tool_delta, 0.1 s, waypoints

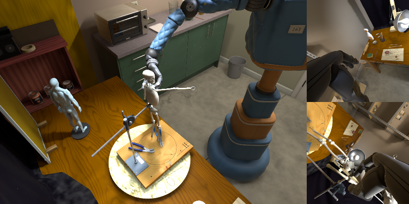R -69 608 723, -57 16 -80, 81 24 -53, 7, tips 23 27 124, 25 67 125, 6 34 90, -14 67 121. L 698 379 595, 0 100 0, 8 0 100, 96, tips 17 13 122, 29 -106 123, 6 -107 125, -18 -107 121. Camera 1812, -4 70 72, 100 6 0

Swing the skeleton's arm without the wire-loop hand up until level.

R501499532500500500499t500500500i500500499m500500500r500500500 L500500500
